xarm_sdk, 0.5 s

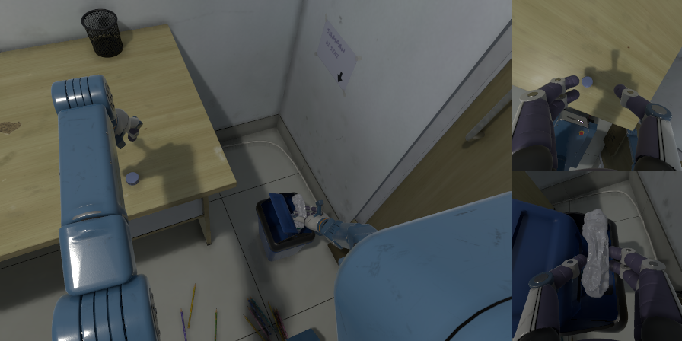R 668 -375 305, 73 8 -68, -7 -98 -18, 29, tips 0 -23 145, 12 23 146, -12 23 146. L 738 156 881, 33 -4 -94, 42 -89 19, 50, tips 0 34 146, 12 -33 146, -12 -33 146. Camera 249 102 1500, 46 -27 -85, -38 -92 9
right.set_servo_cartesian([667.9, -374.7, 304.8, -165.2, -45.1, -14.5])
right.set_gripper_position(195)
right.move_thumb(0.0, -23.2, 144.9)
right.move_index(11.5, 22.7, 145.6)
right.move_middle(-11.5, 22.9, 146.0)
left.set_servo_cartesian([738.3, 156.0, 881.1, 168.7, -16.0, 28.3])
left.set_gripper_position(340)
left.move_thumb(0.0, 34.4, 145.7)
left.move_index(11.5, -32.9, 146.1)
left.move_middle(-11.5, -33.3, 146.3)

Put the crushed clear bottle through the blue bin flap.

right.set_servo_cartesian([666.9, -374.6, 307.6, -165.1, -45.2, -14.6])
right.set_gripper_position(331)
right.move_thumb(0.0, -33.7, 145.0)
right.move_index(11.5, 33.1, 145.7)
right.move_middle(-11.5, 32.6, 146.1)
left.set_servo_cartesian([738.4, 156.0, 881.1, 168.7, -16.0, 28.3])
left.set_gripper_position(341)
left.move_thumb(0.0, 34.3, 145.8)
left.move_index(11.5, -33.6, 146.0)
left.move_middle(-11.5, -33.5, 146.1)
